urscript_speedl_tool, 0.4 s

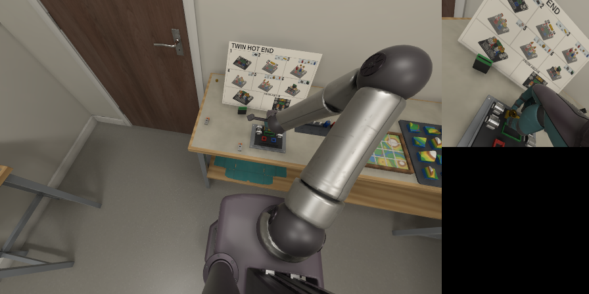R 226 749 511, 2 100 5, 25 -5 97, 7, tips 16 31 125, 15 62 127, 7 44 74, -9 41 66, -21 40 60. Base. Camera 791, 0 88 47, 100 0 0

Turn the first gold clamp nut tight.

speedl(in_tool([0.000, 0.000, 0.000, 0.00, 0.00, 0.00]), a=5)
rq_move(240)
set_thumb([-0.034, 0.011, 0.000])
set_index([0.032, -0.009, 0.000])
set_middle([0.000, 0.000, 0.000])
set_ring([0.000, 0.000, 0.000])
set_little([0.000, 0.000, 0.000])
set_base([0.000, 0.000, 0.000])
